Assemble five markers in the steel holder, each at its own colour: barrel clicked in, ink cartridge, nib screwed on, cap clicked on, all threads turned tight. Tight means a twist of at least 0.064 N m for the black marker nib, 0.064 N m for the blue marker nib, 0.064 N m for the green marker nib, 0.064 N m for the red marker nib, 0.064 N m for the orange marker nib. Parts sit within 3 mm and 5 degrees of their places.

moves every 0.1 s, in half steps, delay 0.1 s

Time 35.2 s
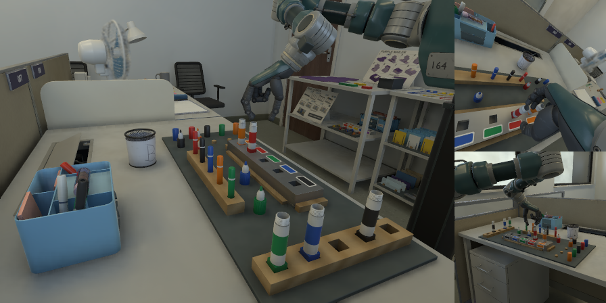C521 R525541419500600499403500526034t515522624i524572625m507571625r490540566l478539559e549468491

R506520500
R503520500
R504526501m500501501
R506532503i500501501
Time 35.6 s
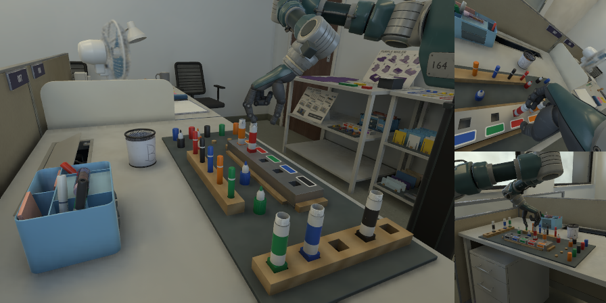C521 R526543419498600499403498526032t515522624i524570624m506570624r490540566l478539559e549469491

R507540504
R508546506i500503502m500504503
R508546506
R507536504i500504502
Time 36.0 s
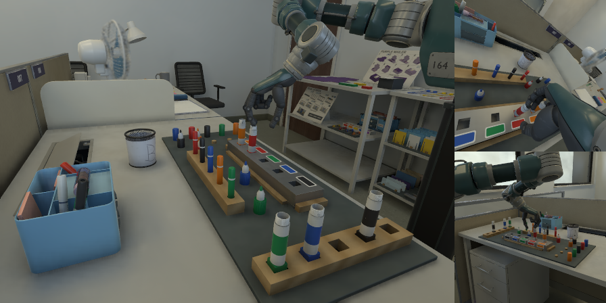C521 R526546419496600498403497526031t515523624i524569624m506569624r490540566l478539559e548470490

Rm500505503
Ri500505502m500506503
hold
R506526503t500499500i500506502m500508503
R504510499503500489500i500507502m500508504
